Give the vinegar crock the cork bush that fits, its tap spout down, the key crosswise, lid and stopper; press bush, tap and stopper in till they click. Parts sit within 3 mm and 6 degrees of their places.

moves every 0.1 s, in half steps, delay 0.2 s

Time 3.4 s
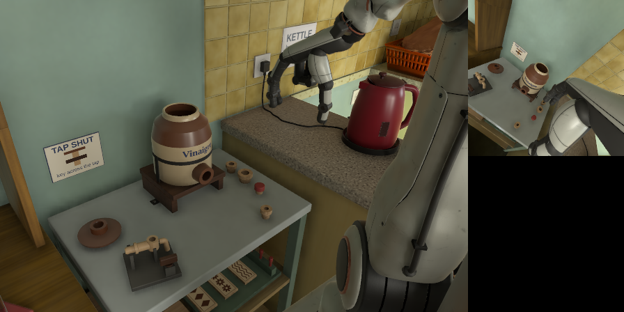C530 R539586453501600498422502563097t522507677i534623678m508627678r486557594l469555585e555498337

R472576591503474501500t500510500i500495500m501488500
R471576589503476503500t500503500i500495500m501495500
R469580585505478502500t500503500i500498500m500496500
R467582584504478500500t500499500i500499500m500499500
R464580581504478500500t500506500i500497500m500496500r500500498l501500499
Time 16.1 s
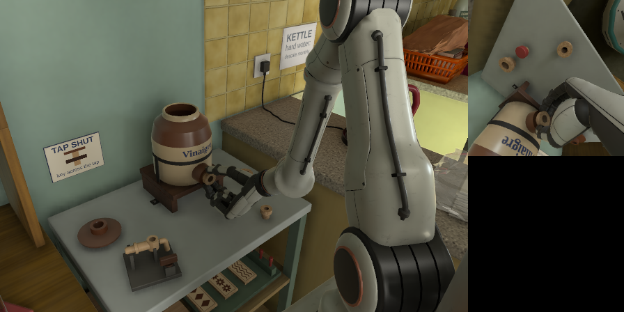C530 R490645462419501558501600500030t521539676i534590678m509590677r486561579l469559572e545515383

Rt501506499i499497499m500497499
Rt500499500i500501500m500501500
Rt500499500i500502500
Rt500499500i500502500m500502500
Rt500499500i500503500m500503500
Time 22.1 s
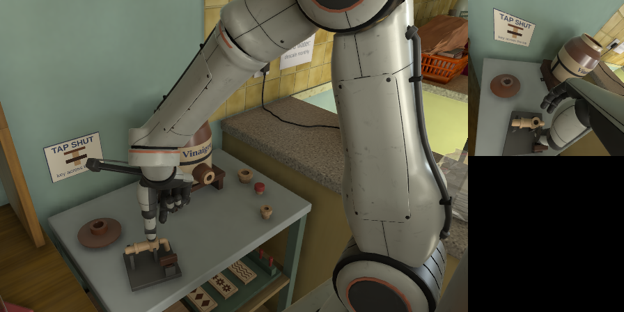C530 R459644412498600494491505599050t521531677i534602679m509602678r486557593l470555584e529503347

R497506493509482496500
R499502496504492499500
hold
hold
hold
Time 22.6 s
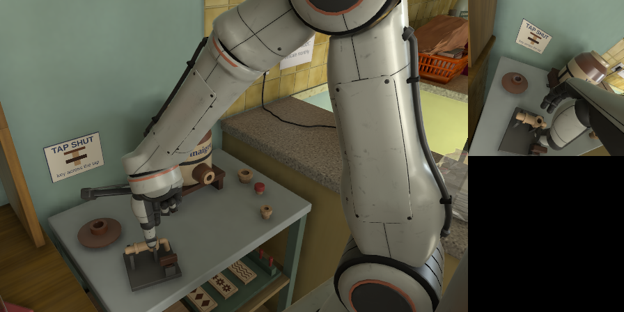C530 R458646411501600500480500598050t521531677i534602679m509602678r486557593l470555584e528503346

hold
R504498500
hold
R504498500
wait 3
R501518502t500505500i500493500m500495500
R501536502
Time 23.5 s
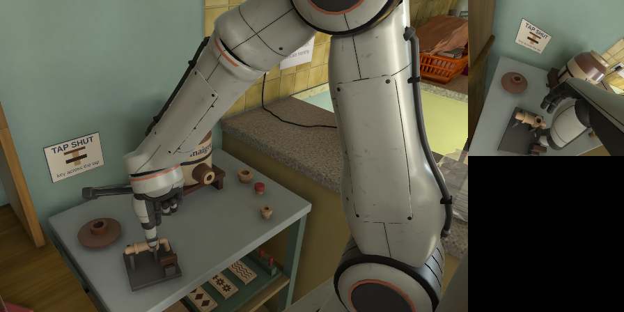C530 R458646411501600500480500598050t521531677i534602679m509602678r486557593l470555584e528503346

R500536500t500505500i500492499m500495500
R502522499t500505500i500492500m500495500
R502510499t500504500i500494500m500495500
Rt500505500i499494500m500495500
Rt500505500i499493500m500495500
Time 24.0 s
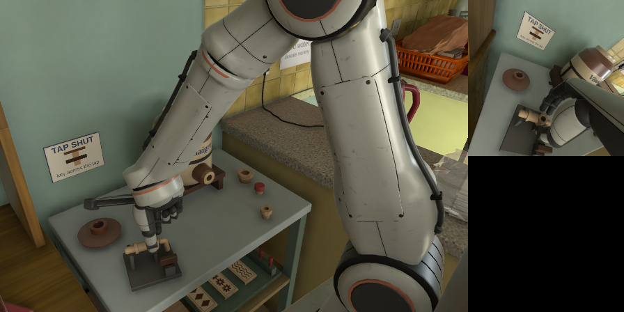C530 R458653411501600500480500598033t522538677i534591679m509594678r486557593l470555584e523505349

Rt500505500i500494500m500495500
Rt500505500i500493500m500494500
Rt499500500i500499499m500494500
Rm500494500
Rt500504499i500496499m500499499
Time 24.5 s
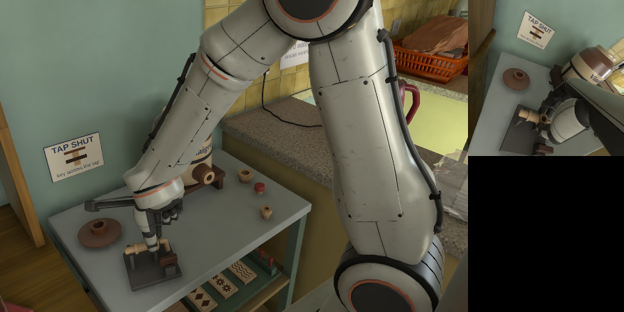C530 R458653411501600500480500598020t522543677i534584679m509586678r486557593l470555584e523505349

Rt501515496i499491498m500496497r500501498l501500499
R502498499t502523494i498488497m500493496r500500496l501501496
R502492499t502522493i497488496m500492496r500500496
R503482501r500500496l501501496
R503466501t502521494i497487496m499491497r500500496l501501497
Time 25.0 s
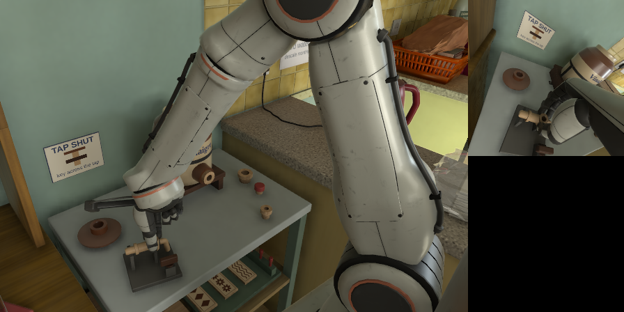C530 R458653411501600500480500598017t521545677i534583679m509584678r486557591l470556582e523505349

R502456499m499490496r500500496l500501497
R502468499t503522493r500501496l500501497
R502486499t504523493i498487495r499501496l500501497
Rt504526492i497485495m500489495r499501496l500501497
Rl500501497
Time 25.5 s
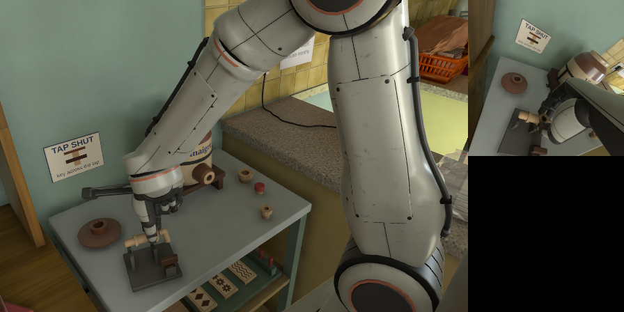C530 R458645411501600500480500598016t520545677i534582679m509584678r486558584l470558576e529503346

Rt504527491m499489495r500502498
Ri497485494m499488495r500502498
R508496503500506500500t505528491i497484494
R519490510500516500500t505528490m499488494r499502499
R532482522501526502500
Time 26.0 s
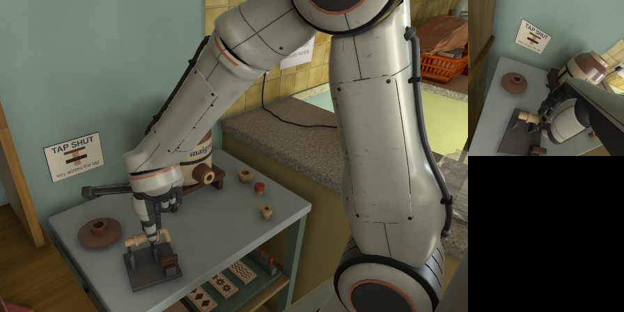C530 R458645411501600500480500598016t520545677i534582679m509583678r486560580l469559573e529503346

R547480531501538502500
R559480541502548499500
R565484545502552499500
R569488550500556500500
R573492553500556500500
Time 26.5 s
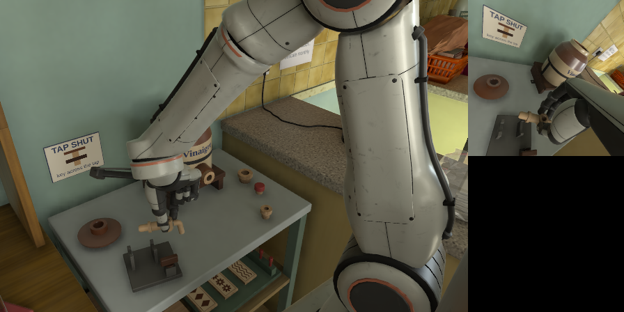C530 R471640420499600501518499598015t521546676i535582679m508583677r485561580l469559573e531502346

R571494554502556499500
R572496555504558499500
R570498556502558499500
R567500559502556499500
R560502560502552499500
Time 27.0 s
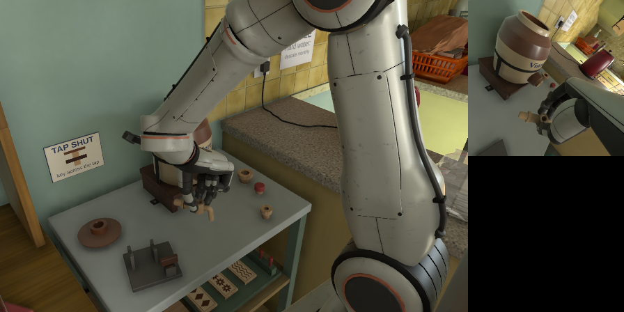C530 R490639435499600502566499575015t521546676i535582679m508583677r485561580l469559573e529505354

R552504555502546499500
R537502545501536497500
R523502532501524497500t506528490i496483493m500489495
R513500521502514499500
hold
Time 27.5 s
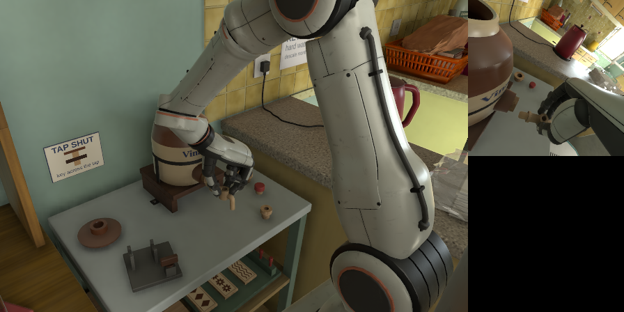C530 R501640448500600503588499547015t521546676i535582679m508583677r485561580l469559573e525510365

R503498501502500499500
hold
hold
hold
R499498498
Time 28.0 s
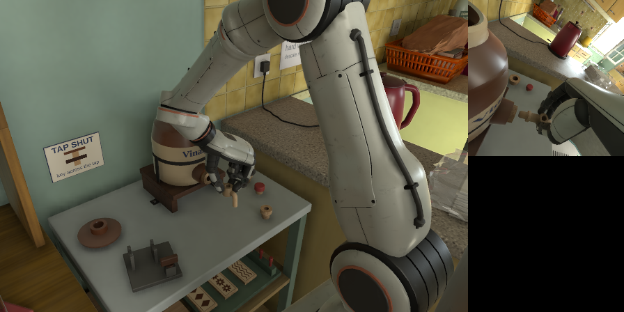C530 R502640449500600503590498544015t522546676i535582679m509583677r485561580l469559573e525510366

R499498496
hold
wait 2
R497496503500498500500
R493496509502496499500
R491498510
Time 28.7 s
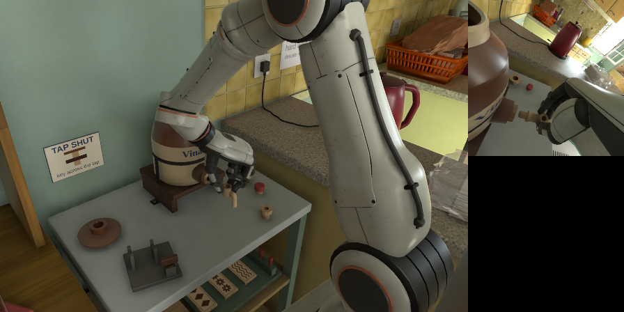C530 R501640449500600504590498544015t522546676i535582679m509583677r485561580l469559573e525510366

R491498510
R491498510
R491498510
R496498506
hold
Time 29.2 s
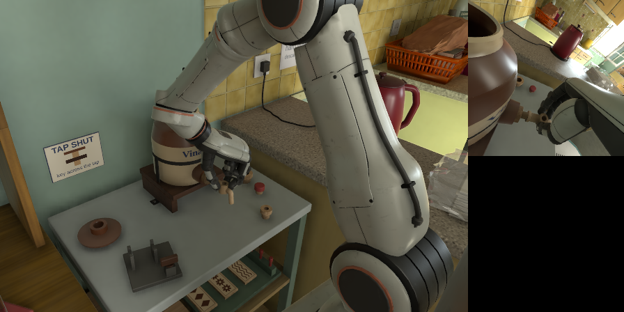C530 R499640453501600504589498545015t522546676i535582679m509583677r485561580l469559573e523512368

hold
hold
R498498505
R491498510
R486498514
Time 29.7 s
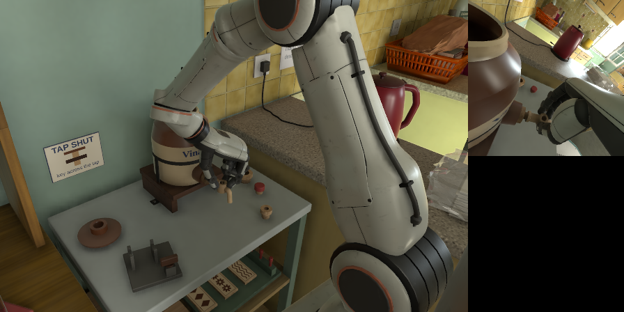C530 R498640453500600504589498545015t522546676i535582679m509583677r485561580l469559573e523512369

R485498517
R485498517
R482496520
R483496517t504527491i496485495
hold
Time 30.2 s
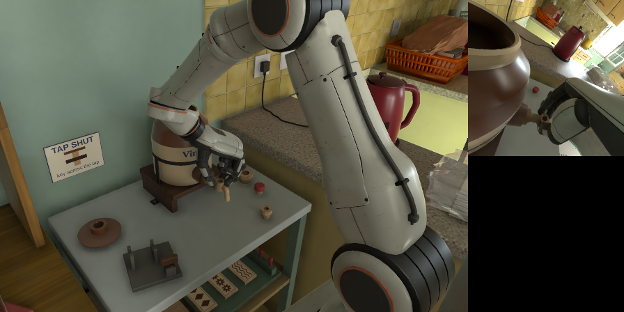C530 R496640456502600503590497544015t519547676i535581678m508585678r485561580l469559573e520515371

R487494516
hold
R488496513
R494496507
R500494500
R503496497
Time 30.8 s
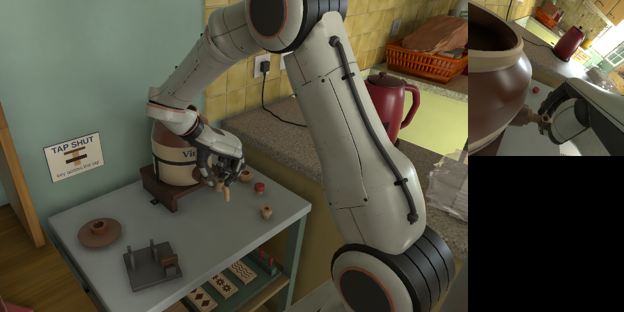C530 R496640456501600504590497544015t518548676i534581679m508586678r485561580l469559573e520515371

R507496495
hold
R505496496
hold
hold
